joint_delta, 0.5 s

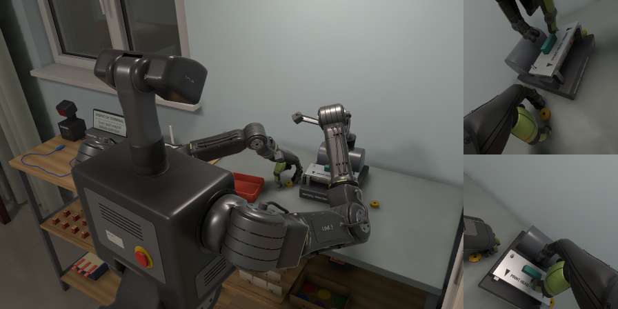R joints 59 11 -35 79 26 -89 23, 629 -89 126, 0 0 -100, 98 18 0, 34, tips 15 22 124, 24 71 125, 6 71 125, -10 40 66, -22 39 60. L joints 56 21 -57 83 40 -68 26, 590 50 18, 0 -1 -100, -91 42 0, 42, tips 15 -18 124, 24 -75 125, 7 -76 125, -10 -41 65, -21 -39 59. Torso joints 386. Base. Camera -386 -548 814, 65 56 -51, 62 -79 -6

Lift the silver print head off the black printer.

R470504494503489527502485t500508500i500491500m500491501r500500500l501500499 L500500500500500500500499t500500500i500500500m500500500r500500500l500500499 B500500500
